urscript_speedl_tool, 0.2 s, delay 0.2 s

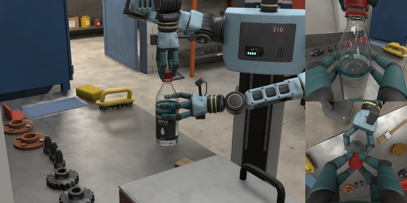R 44 369 1266, 0 100 -1, 18 -1 -98, 11, tips 19 -15 134, 19 12 129, -19 11 135, -19 -11 129. L 46 486 1267, -98 11 17, 17 -1 99, 63, tips 19 36 131, 19 -43 131, -19 -44 131, -19 35 131. Camera 1497, 0 35 94, 100 0 0

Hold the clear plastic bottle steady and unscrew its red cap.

speedl(in_tool([0.000, 0.000, 0.000, 0.00, 0.00, 0.00]), a=5) # right
rq_move(255) # right
set_thumb([0.000, 0.000, 0.000]) # right
set_index([0.000, 0.000, 0.000]) # right
set_middle([0.000, 0.000, 0.000]) # right
set_ring([0.000, 0.000, 0.000]) # right
speedl(in_tool([0.000, 0.000, 0.000, 0.00, 0.00, 0.00]), a=5) # left
rq_move(145) # left
set_thumb([0.000, 0.000, 0.000]) # left
set_index([0.000, 0.000, 0.000]) # left
set_middle([0.000, 0.000, 0.000]) # left
set_ring([0.000, 0.000, 0.000]) # left
